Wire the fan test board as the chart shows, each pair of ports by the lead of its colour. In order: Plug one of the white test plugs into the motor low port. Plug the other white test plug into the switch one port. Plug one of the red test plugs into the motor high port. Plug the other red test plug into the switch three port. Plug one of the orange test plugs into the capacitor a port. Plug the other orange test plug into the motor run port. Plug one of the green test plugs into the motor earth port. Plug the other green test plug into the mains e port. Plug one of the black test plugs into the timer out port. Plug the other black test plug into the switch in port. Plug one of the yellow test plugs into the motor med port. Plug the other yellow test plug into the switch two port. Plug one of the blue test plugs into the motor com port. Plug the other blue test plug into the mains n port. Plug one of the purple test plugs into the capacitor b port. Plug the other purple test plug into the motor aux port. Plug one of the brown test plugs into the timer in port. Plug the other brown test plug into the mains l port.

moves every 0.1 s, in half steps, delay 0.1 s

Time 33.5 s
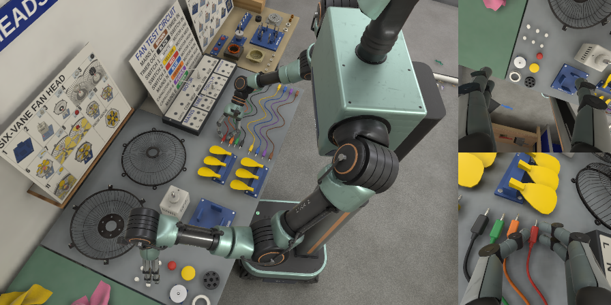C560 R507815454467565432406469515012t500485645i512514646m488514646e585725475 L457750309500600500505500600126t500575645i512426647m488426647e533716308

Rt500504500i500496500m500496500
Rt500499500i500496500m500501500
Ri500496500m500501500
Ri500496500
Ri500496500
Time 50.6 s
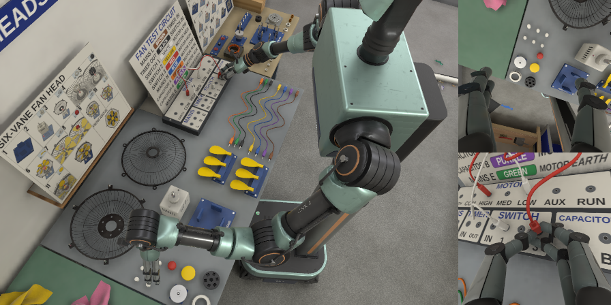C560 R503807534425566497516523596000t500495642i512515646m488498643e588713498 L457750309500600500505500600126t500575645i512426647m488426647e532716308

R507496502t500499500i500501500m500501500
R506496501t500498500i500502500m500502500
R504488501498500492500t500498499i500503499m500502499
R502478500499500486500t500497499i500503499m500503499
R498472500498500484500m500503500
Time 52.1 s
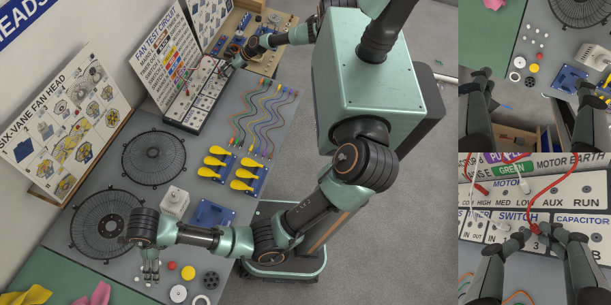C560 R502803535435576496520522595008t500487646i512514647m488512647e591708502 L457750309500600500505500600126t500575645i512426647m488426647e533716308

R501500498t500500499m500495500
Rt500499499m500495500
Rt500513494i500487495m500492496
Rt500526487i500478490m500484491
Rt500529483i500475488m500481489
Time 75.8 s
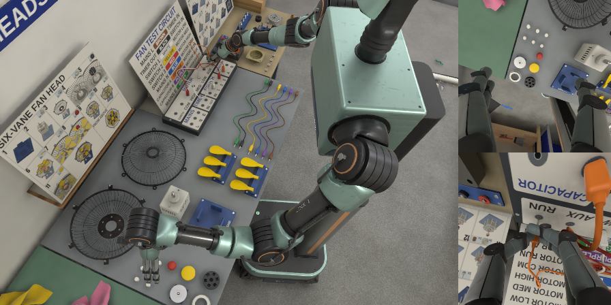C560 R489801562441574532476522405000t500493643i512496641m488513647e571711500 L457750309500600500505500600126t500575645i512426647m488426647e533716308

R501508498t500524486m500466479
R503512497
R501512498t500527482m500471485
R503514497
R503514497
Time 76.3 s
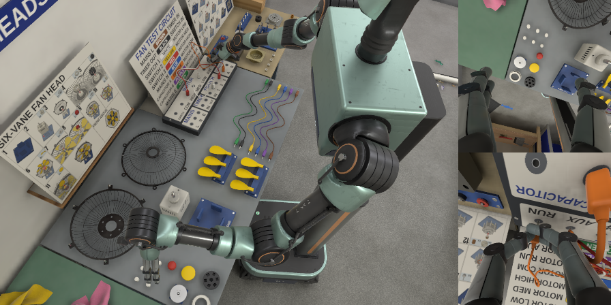C560 R490803563440573532476522405000t500493643i512496641m488513647e568711498 L457750309500600500505500600126t500575645i512426647m488426647e533716308

hold
hold
hold
R503508497
R503510497
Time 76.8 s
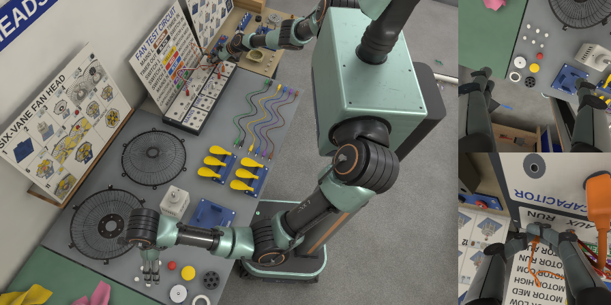C560 R490805563439573532476522406000t500493643i512496641m488513647e565711498 L457750309500600500505500600126t500575645i512426647m488426647e533716308

R505514495
R505516495
R505516495
R505518495499500496500
hold
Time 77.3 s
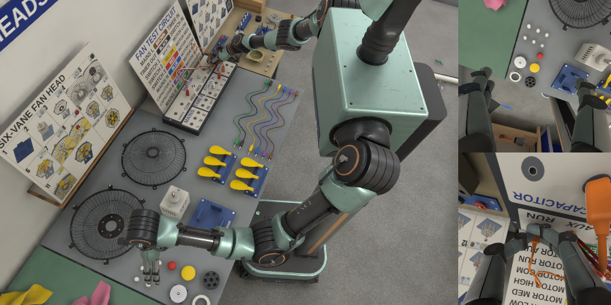C560 R490806562439572533475522406000t500493643i512496641m488513647e562711497 L457750309500600500505500600126t500575645i512426647m488426647e533716308

hold
hold
hold
R505506495t500524486i500491494m500473487
R507500494t500511494i500502500m500485493
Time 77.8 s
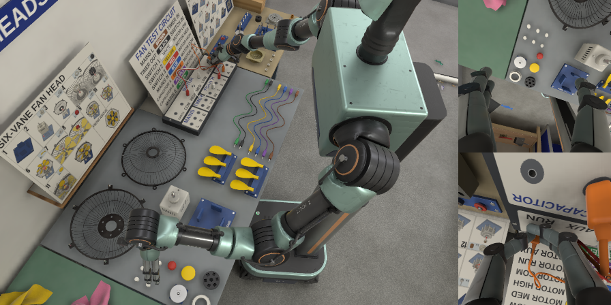C560 R490806562440573533475522406000t500493643i512496641m488513647e562711497 L457750309500600500505500600126t500575645i512426647m488426647e533716308

R507496494t500495501i500516504m500498498
R509492494t500492502i500517505m500501499
R516482490t500487502i500522505m500505499
R521470487t500488502i500518503m500506499
R524458482t500495501i500515502m500504500
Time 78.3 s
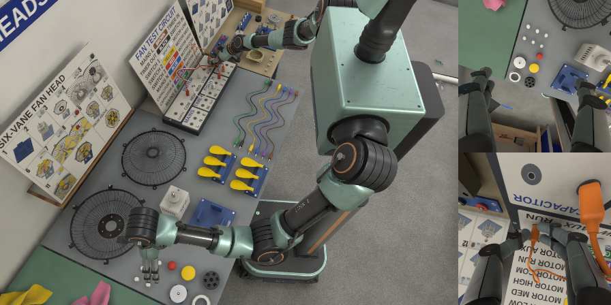C560 R492804561441574532476522405016t500483645i512515646m488516646e570712498 L457750310500600500505500600126t500575645i512426647m488426647e533716308

R526454479m500501500
R527452475t500502500
R524452472496502501500i500501500
R524452461489506498500i500498500
R525450451483512496500i500496499
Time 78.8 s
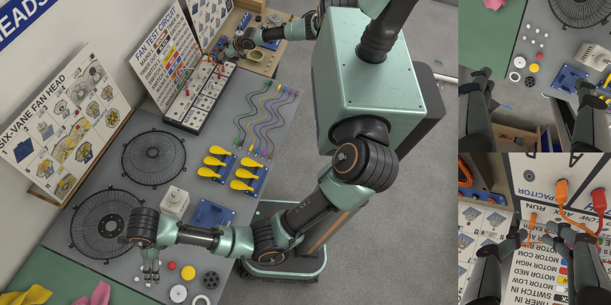C560 R498793556441574532475521405024t500481646i512526648m488518646e589706504 L457750310500600500505500600126t500575645i512426647m488426647e533716308

R528450446480514495500i500494499
R529452433469520491500i500494499
R532454410449532484500
R535462389435540479500
R536472378435542477500
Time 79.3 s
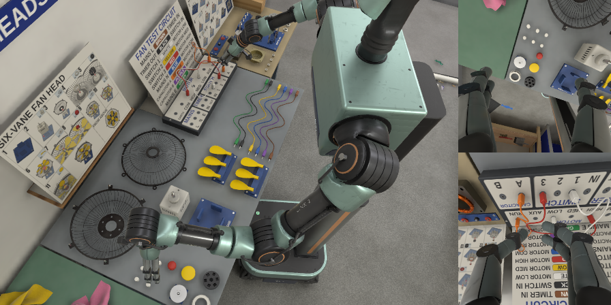C560 R505781537454587518457496410020t500481646i512519647m488518646e597688516 L457750309500600500505500600126t500575645i512426647m488426647e533716308

R537482374437542478500
R537490372439538480500
R536500370440538482500
R533506373442536481500
R531514375444536483500
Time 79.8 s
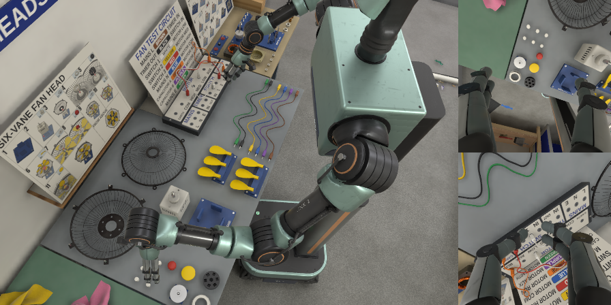C560 R514780503470594482426465442020t500481646i512518647m488518646e596679521 L457750309500600500505500600126t500575645i512426647m488426647e533716308

R530522371442536483500
R530530377442536483500
R530536379439538480500
R530548386441538479500
R525558401446534482500
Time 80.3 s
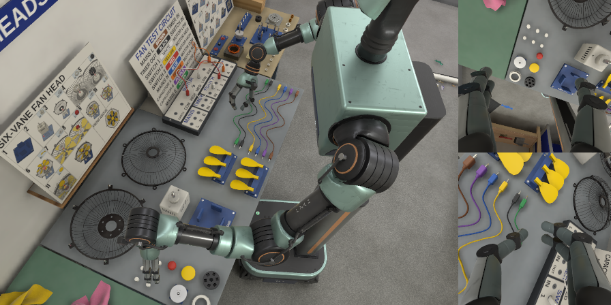C560 R522787470472579446408461490020t500481646i512518647m488518646e606699505 L457750309500600500505500600126t500575645i512426647m488426647e533716308

R520562423458526488500
R513558454476516494500
R507544478491506496500
R502522493498502499500
R502504500
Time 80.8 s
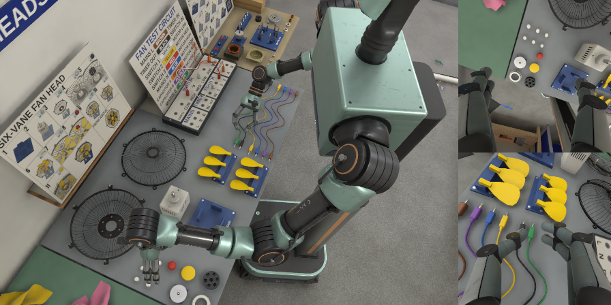C560 R525801456468565432406469515020t500481646i512518647m488518646e607716485 L457750309500600500505500600126t500575645i512426647m488426647e533716308

R502498501500500500500
hold
hold
R493508489t500499500i500501500m500501500
R485520481
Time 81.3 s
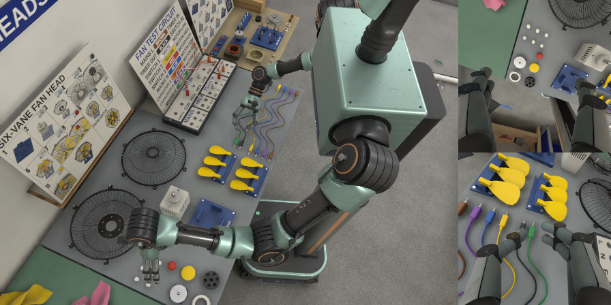C560 R525801456468565432406470515020t500481646i512518647m488518646e607716485 L457750309500600500505500600126t500575645i512426647m488426647e533716308

R479530474
R480534476502498501500
R485536481
R493534489
R499528496
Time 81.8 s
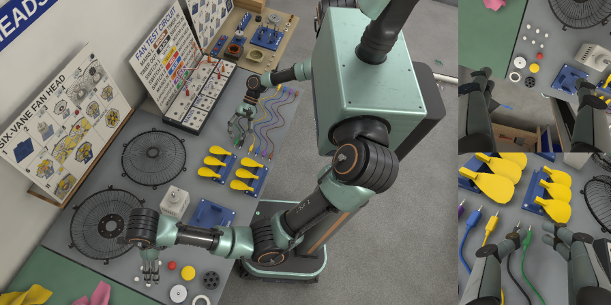C560 R520810450468566432406469514022t500480646i512519647m488519646e601722477 L457750309500600500505500600126t500575645i512426647m488426647e533716308

R500520500
R499512502
R493504504
R491500504
R491498504
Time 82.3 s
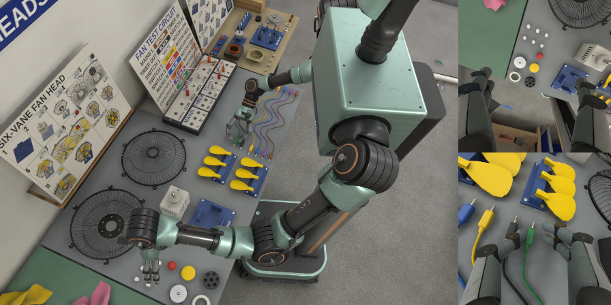C560 R518814451468566432406469514022t500480646i512519647m488519646e596724475 L457750309500600500505500600126t500575645i512426647m488426647e533716308

R493498504
R495498503
R502492500
R510484500
R517474510
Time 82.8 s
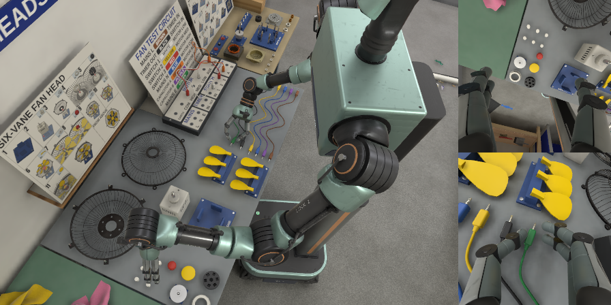C560 R517813451468566432406469514022t500480646i512519647m488519646e595724476 L457750309500600500505500600126t500575645i512426647m488426647e533716308

R518464522
R518460524
R519460520
R515468513
R510478508
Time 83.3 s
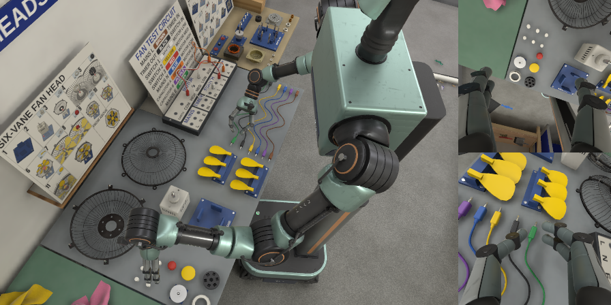C560 R522803456468566432406469514022t500480646i512519647m488519646e604718484 L457750309500600500505500600126t500575645i512426647m488426647e533716308

R507488502
R504494501
hold
hold
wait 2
R502500500
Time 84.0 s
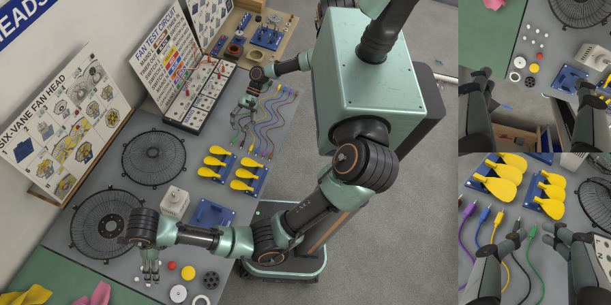C560 R522802457468566432406469514022t500480646i512519647m488519646e605717485 L457750309500600500505500600126t500575645i512426647m488426647e533716308

R502500501
hold
hold
hold
R495510489500504500500t500502500i500499500m500499500
R489520480500510500500t500506498i500496499m500497499
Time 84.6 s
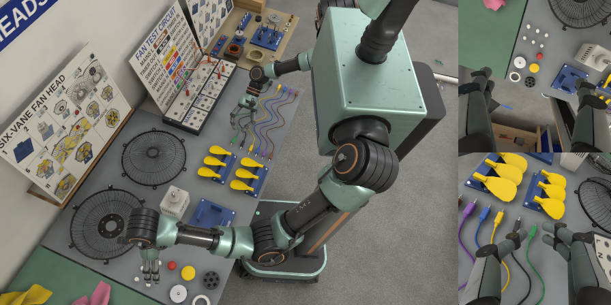C560 R522802457468566432406469514022t500480646i512519647m488519646e605717485 L457750309500600500505500600126t500575645i512426647m488426647e533716308

R486528475500514500500t500502500i500499500m500499500
R486532477500516500500t500499500
R489536482500512500500
R495538489500506500500t500503500i500496500m500497500
R499532496m500496500
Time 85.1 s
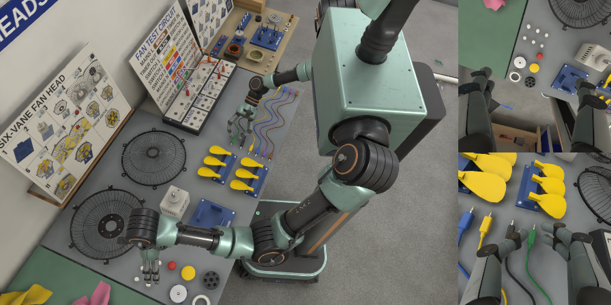C560 R519811452461566435408469525019t500482645i512518646m488518646e602721477 L457750309500600500505500600126t500575645i512426647m488426647e533716308

R502524500t500504500i500495500
R502512501t500504500i500495500m500496500
Rt500504500i500495500m500496500
R502498500t500504500i500495500m500496500
Rt500499500i500495500m500501500
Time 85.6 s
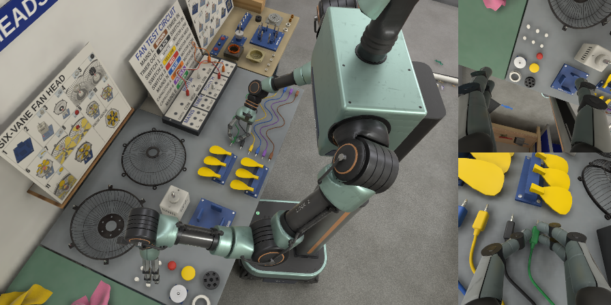C560 R518815451460565436408469525007t500488645i512511647m488513647e599723474 L457750309500600500505500600126t500575645i512426647m488426647e533716308

Ri500495500m500501500
Rt500501500i500499500m500499500
Rt500514494i500492496m500489496
Rt500526486i500484490m500479491
Rt500531480i500478487m500473486
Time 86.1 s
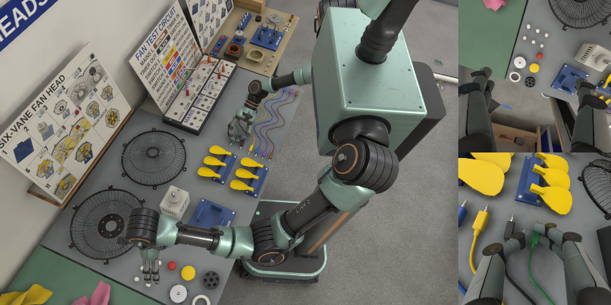C560 R518815451460566436408469525000t500491644i512503645m488513647e599723474 L457750309500600500505500600126t500575645i512426647m488426647e533716308

Rt500527482i500483490m500472485
Rt500525484i500486492m500470484
R500490500
R500474500
R493452504502500501500
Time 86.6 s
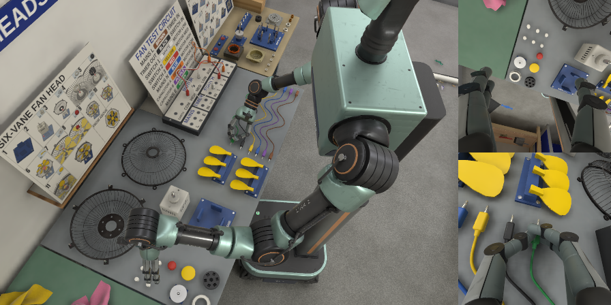C560 R518814451460566436408469525000t500494643i512497642m488514647e599723475 L457750309500600500505500600126t500575645i512426647m488426647e533716308

R482428509507496502500
R465414515520486505500
R446406522540470511500
R428408526555460515500
R419416530566454517500
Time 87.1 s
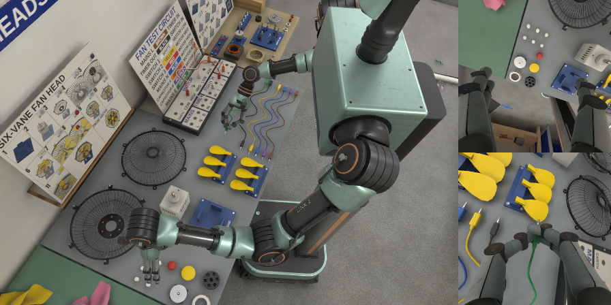C560 R509794455465576445408461504000t500494643i512497642m488514647e603718483 L457750309500600500505500600126t500575645i512426647m488426647e533716308

R413426533570450518500
R412436536572450517500
R410446536573450519500t500524485m500469483
R412456534573450519500
R415468531572450517500
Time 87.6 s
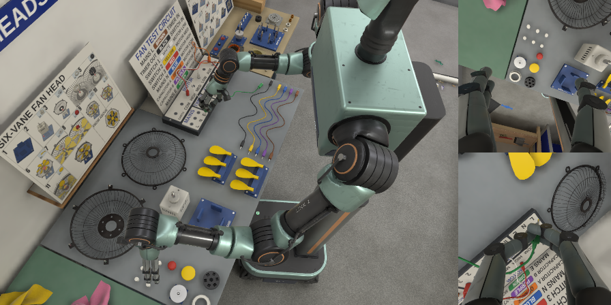C560 R486778466467593485427465442000t500494643i512497642m488514647e587724477 L457750309500600500505500600126t500575645i512426647m488426647e533716308

R419480530572450517500
R425494531573450519500
R433508529573450519500
R434532526566454517500
R434564526548466511500
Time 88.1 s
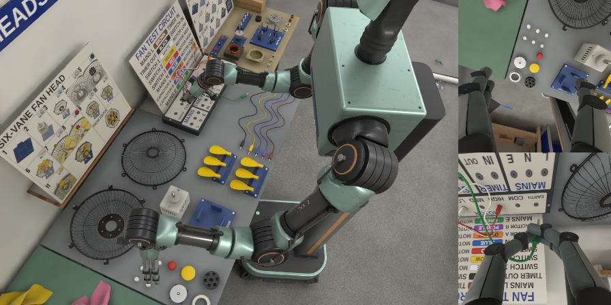C560 R466775475450583525464507407000t500494643i512497642m488514647e575730458 L457750309500600500505500600126t500575645i512426647m488426647e533716308

R442592524531478507500
R463600515
R485590506502496501500t500523486m500468482
R500568500
R505544497
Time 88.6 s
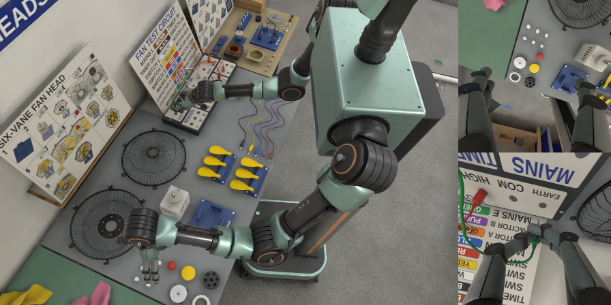C560 R454796480443576533476523406000t500494643i512497642m488514647e564729454 L457750309500600500505500600126t500575645i512426647m488426647e533716308

R505520497
hold
hold
hold
R502506501499500504500
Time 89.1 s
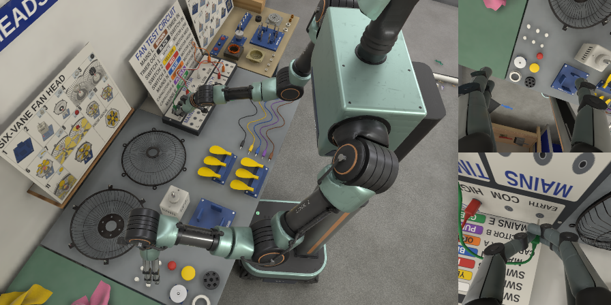C560 R455800480443576533476523406000t500493643i512497642m488514647e563728454 L457750309500600500505500600126t500575645i512426647m488426647e533716308

R504512501498500509500
R506512501
R504508501499500504500
R500508500
R502512500500500500500t500523487m500468481
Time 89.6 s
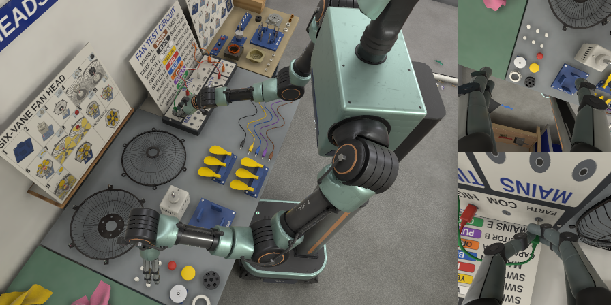C560 R455803480440573532475520405000t500493643i512497642m488514647e563729454 L457750309500600500505500600126t500575645i512426647m488426647e533716308

R502514500
R504516501
R504514501
hold
R504506501
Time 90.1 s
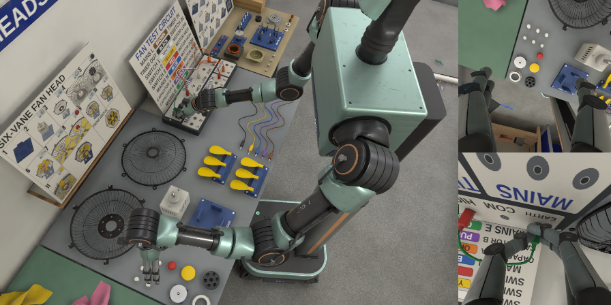C560 R455805480440573532475521405000t500493643i512497641m488513647e562728454 L457750309500600500505500600126t500575645i512426647m488426647e533716308

hold
hold
hold
R504510501
R504514501
R507516502
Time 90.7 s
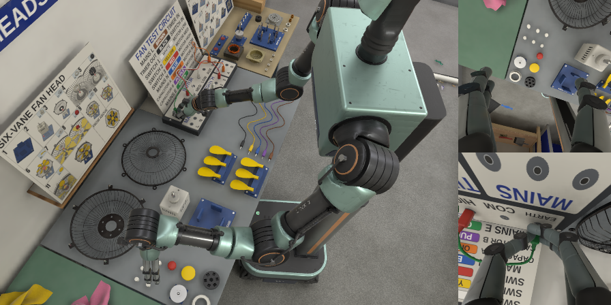C560 R455805480439573532475521405000t500493643i512497641m488513646e562728454 L457750309500600500505500600126t500575645i512426647m488426647e533716308

R507518502
R507522502
R507524502t500523487m500468480
R505524503
R509524504
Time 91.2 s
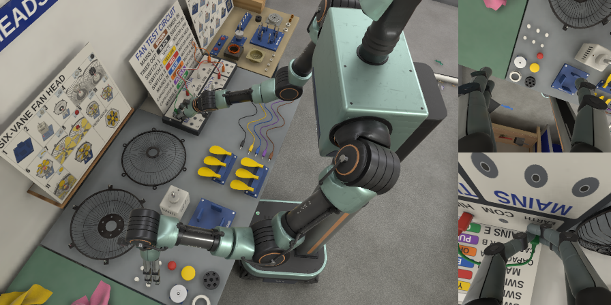C560 R455807480439572532475521405000t500493643i512497641m488513646e561728454 L457750309500600500505500600126t500575645i512426647m488426647e533716308

Rt500527482m500473487
hold
hold
hold
R509514502t500521488i500490494m500479491
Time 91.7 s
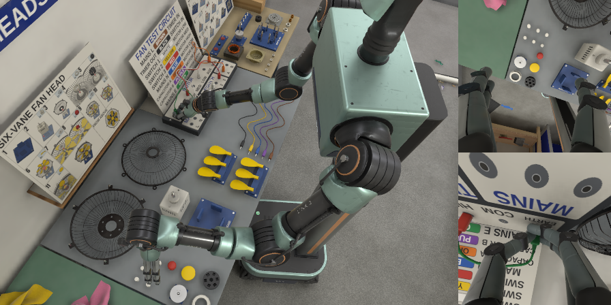C560 R455807480438572532475521405000t500494643i512497641m488514646e560728454 L457750309500600500505500600126t500575645i512426647m488426647e532716308

R509506502t500507497i500497499m500492498
R509502502t500499500i500501500m500501500
R513498501m500499500
R519484495t500499499i500501499m500501499
R531466490t500498500i500502500m500501499
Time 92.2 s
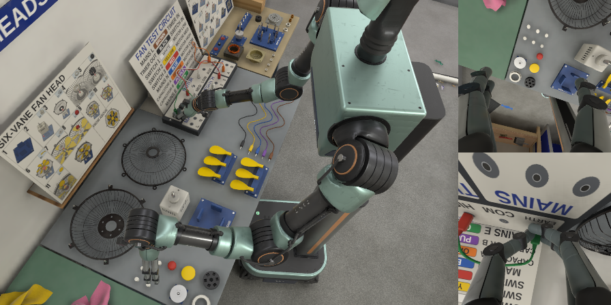C560 R455807480440573532475520405000t500492643i512499642m488516647e562728454 L457750309500600500505500600126t500575645i512426647m488426647e533716308

R543440490t500494501i500510502m500504499
R555420491498504500500t500492502i500515503m500503500
R566412502487528499500t500493502i500514504m500501500
R571416514476554495500t500495501i500510502m500499500
R570432524470576495500t500497501i500506502
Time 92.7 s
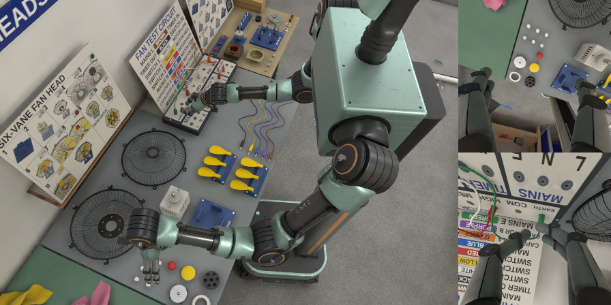C560 R467791478443575533468517407013t500484645i512511645m488519646e578730453 L457750309500600500505500600126t500575645i512426647m488426647e533716308

R565452529468588495500
R566468535471594499500i500502501
R570474541477596499500t500499500
R575484546484598502500i500501500
R578490549488600503500
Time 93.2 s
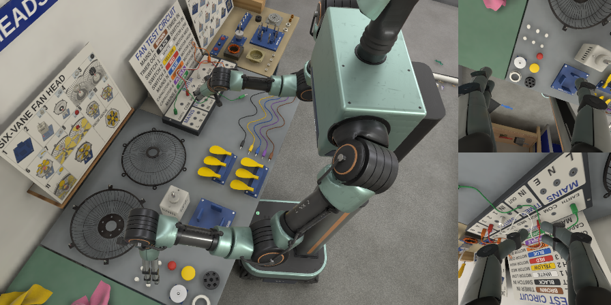C560 R485780485474586544413499451019t500481645i512517647m488518646e580730456 L457750309500600500505500600126t500575645i512426647m488426647e533716308

R581500552495598503500
R579504555501596504500
R579514555507596502500
R577520553511596503500
R574528552519596504500
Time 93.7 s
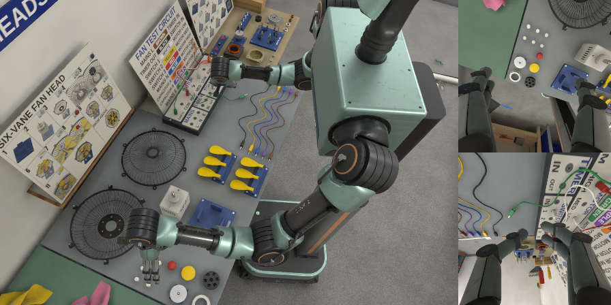C560 R507780498512587548406494535020t500481645i512518647m488518646e579728468 L457750309500600500505500600126t500575645i512426647m488426647e533716308

R567534547525592502500
R560546543529588501500
R552556537529578501500
R537558526521552501500
R522554513513528501500
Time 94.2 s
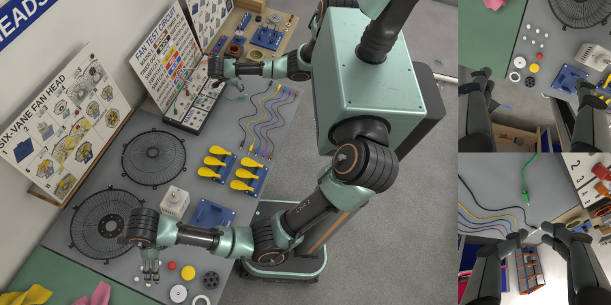C560 R524791510548577542459478589020t500481645i512518647m488518646e573726474 L457750309500600500505500600126t500575645i512426647m488426647e533716308

R509532504507512502500
R504510501
hold
hold
R502516500
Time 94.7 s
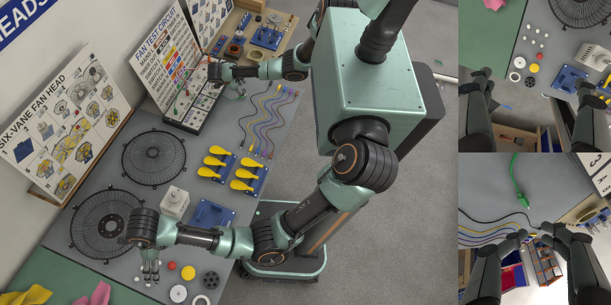C560 R527798512553575540472472592020t500481645i512518647m488518646e569725474 L457750309500600500505500600126t500575645i512426647m488426647e533716308

R502534500
R502548500498500500500
R501552498
R501548498
R502542500t500504500i500496500m500496500
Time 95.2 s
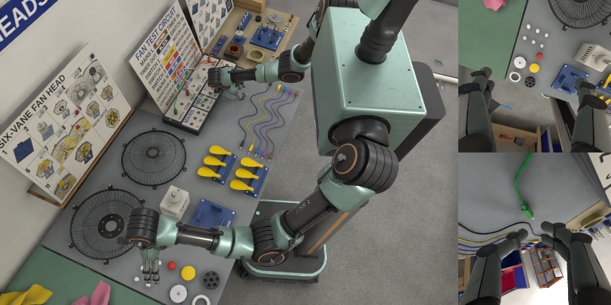C560 R527807512553575539472472592020t500481645i512518647m488518646e564725472 L457750309500600500505500600126t500575645i512426647m488426647e533716308

R502530500t500505500i500495500m500495500
R501522498
R502510500t500505500i500495500m500495500
Rt500505500i500495500m500495500
Rt500502500i500500499m500495500
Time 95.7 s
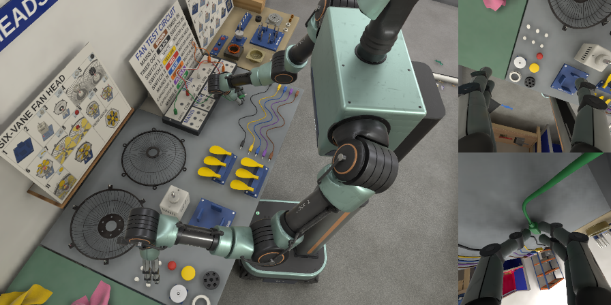C560 R527815512553576539472472592010t500486645i512514647m488513647e558724470 L457750309500600500505500600126t500575645i512426647m488426647e533716308

Rt500511495i500491496m500491496
R504500499t500523487i500481491m500482491
Rt500531480i500473486m500475486
Rt500526483i500472485m500483490
Rt500524485i500469483
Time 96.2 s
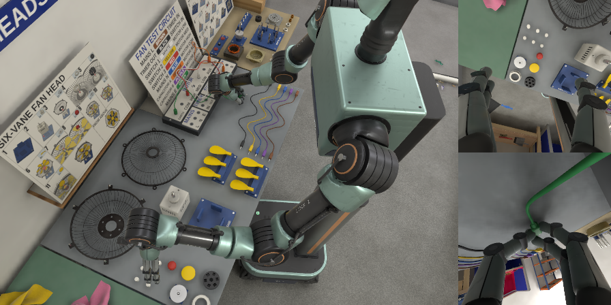C560 R527815512552576539471472592000t500494642i512514647m488500641e559724470 L457750309500600500505500600126t500575645i512426647m488426647e533716308

R500494500t500523486m500489494
R500478500
R498458499i500468483
R487434491499504506500
R477416483498510517500
